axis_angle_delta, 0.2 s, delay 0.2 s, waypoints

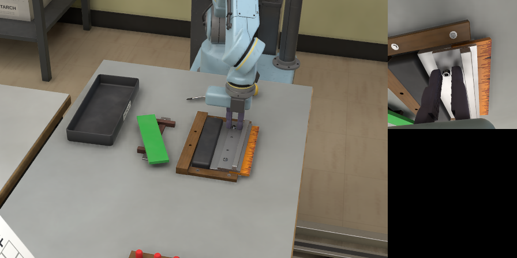R 526 111 32, 0 0 -100, -2 100 0, 14. Camera 1795 258 903, -80 -16 -57, -21 98 3

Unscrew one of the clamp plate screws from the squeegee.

position: 0.6 -0.3 0.0; rotation: 0.00 0.00 -1.00 53.5
